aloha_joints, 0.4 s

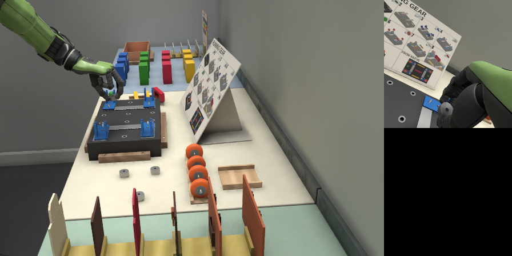R joints -41 71 103 -69 121, 307 -603 165, 11 -28 -95, 27 -91 30, 19, tips 16 28 124, 24 61 125, 6 63 125, -10 43 56. Torso joints 836. Base. Camera -727 -1265 566, 85 34 -39, 36 -93 -3
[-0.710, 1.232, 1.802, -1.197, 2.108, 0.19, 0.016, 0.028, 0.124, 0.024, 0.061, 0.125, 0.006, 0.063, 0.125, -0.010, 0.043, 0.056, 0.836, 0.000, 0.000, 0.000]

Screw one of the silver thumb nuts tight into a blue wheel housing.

[-0.720, 1.239, 1.803, -1.195, 2.120, 0.04, 0.016, 0.037, 0.122, 0.023, 0.055, 0.124, 0.006, 0.059, 0.124, -0.010, 0.043, 0.056, 0.836, 0.000, 0.000, 0.102]
